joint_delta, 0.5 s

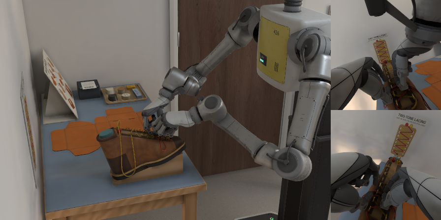R joints 35 25 -52 115 15 -82 76, 591 -5 171, -1 31 -95, 100 0 -1, 0, tips 18 43 123, 20 57 124, 7 48 68, -11 47 60. L joints 21 28 -54 119 -19 -65 81, 582 33 190, 41 -36 -84, -91 -6 -42, 6, tips 17 -34 123, 19 -66 124, 7 -47 80, -11 -43 71. Torso joints 832. Base. Camera 941 1406 935, -24 -88 -41, -96 27 -2

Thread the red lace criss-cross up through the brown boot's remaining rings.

R579484492468594371466500t502513495i502490495r500500500 L478482520484486562554498t500499499i500500500m500500500r500500500 B500500500
